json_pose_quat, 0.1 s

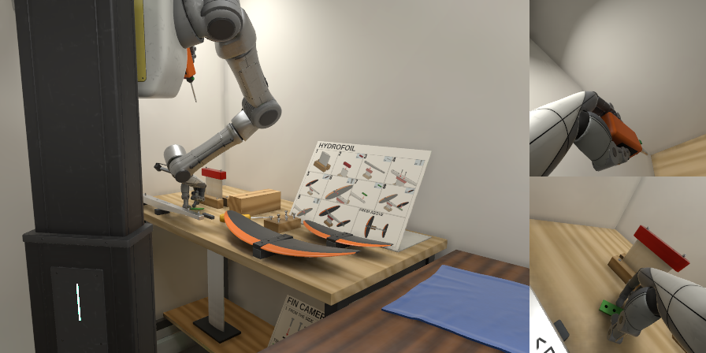R 535 -8 12, 4 5 -100, 94 -33 2, 6, tips 17 35 122, 18 67 124, 7 48 69, -11 45 62. L 637 32 553, 38 -10 -92, -82 42 -39, 36, tips 14 -22 134, 25 -74 135, 6 -75 135, -11 -69 131. Base. Camera -903 -491 391, 98 14 -17, 14 -99 0
{"right": {"position": [0.535, -0.008, 0.012], "rotation": [0.010, -0.816, -0.577, -0.029], "gripper": 0.006, "thumb": [0.017, 0.035, 0.122], "index": [0.018, 0.067, 0.124], "middle": [0.007, 0.048, 0.069], "ring": [-0.011, 0.045, 0.062]}, "left": {"position": [0.637, 0.032, 0.553], "rotation": [0.140, -0.516, 0.832, -0.145], "gripper": 0.036, "thumb": [0.014, -0.022, 0.134], "index": [0.025, -0.074, 0.135], "middle": [0.006, -0.075, 0.135], "ring": [-0.011, -0.069, 0.131]}, "base": [0.000, 0.000, 0.000]}

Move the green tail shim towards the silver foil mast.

{"right": {"position": [0.535, -0.007, 0.007], "gripper": 0.000, "thumb": [0.016, 0.040, 0.120], "index": [0.019, 0.063, 0.122], "ring": [-0.011, 0.045, 0.063]}, "left": {"position": [0.637, 0.032, 0.554], "gripper": 0.021, "thumb": [0.014, -0.059, 0.122], "index": [0.024, -0.056, 0.129], "middle": [0.006, -0.061, 0.130], "ring": [-0.012, -0.067, 0.130]}}
